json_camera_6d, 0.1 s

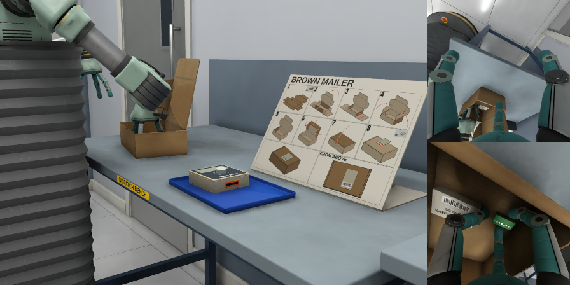R -225 16 1459, 0 98 20, -93 8 -36, 37, tips 0 -26 146, 23 14 147, -23 13 147. L -481 -188 1770, 12 99 12, -1 -12 99, 142, tips 0 82 147, 71 -41 147, -72 -41 146. Base. Camera 1125, 0 -98 -20
{"right": {"position": [-0.225, 0.016, 1.459], "rotation": [0.368, 0.184, -0.911, -0.930, 0.077, -0.360], "gripper": 0.037, "thumb": [0.000, -0.026, 0.146], "index": [0.023, 0.014, 0.147], "middle": [-0.023, 0.013, 0.147]}, "left": {"position": [-0.481, -0.188, 1.770], "rotation": [-0.993, 0.120, 0.005, -0.010, -0.123, 0.992], "gripper": 0.142, "thumb": [0.000, 0.082, 0.147], "index": [0.071, -0.041, 0.147], "middle": [-0.072, -0.041, 0.146]}, "base": [0.000, 0.000, 0.000]}

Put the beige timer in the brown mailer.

{"right": {"position": [-0.225, 0.010, 1.458], "rotation": [0.368, 0.184, -0.911, -0.930, 0.076, -0.360], "gripper": 0.037, "thumb": [0.000, -0.027, 0.146], "index": [0.024, 0.014, 0.147], "middle": [-0.024, 0.014, 0.147]}, "left": {"position": [-0.481, -0.188, 1.770], "rotation": [-0.993, 0.121, 0.006, -0.010, -0.125, 0.992], "gripper": 0.142, "thumb": [0.000, 0.082, 0.146], "index": [0.071, -0.041, 0.147], "middle": [-0.071, -0.041, 0.147]}, "base": [0.000, 0.000, 0.000]}
